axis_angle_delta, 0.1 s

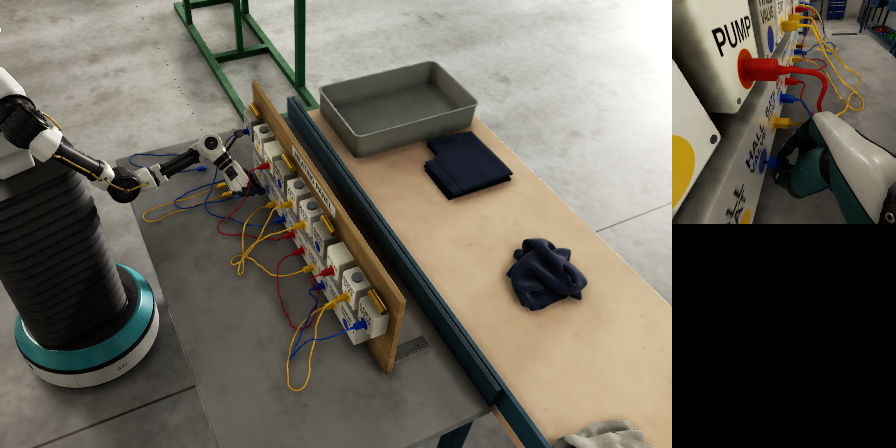R 568 -523 68, 57 -27 -77, -42 -91 1, 3, tips 13 33 124, 16 57 125, 7 45 62, -10 43 56, -22 42 51. Base. Camera -304 -1784 1506, 49 49 -72, 74 -67 4

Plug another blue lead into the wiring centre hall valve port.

position: 0.5 0.0 0.0; rotation: 0.03 0.01 -1.00 2.0; gripper: 0.0; thumb: 0.6 3.3 -1.5; index: 0.7 -3.2 -1.7; middle: 0.0 0.0 0.0; ring: 0.0 0.0 0.0; little: 0.0 0.0 0.0
base: 0.0 0.0 0.0
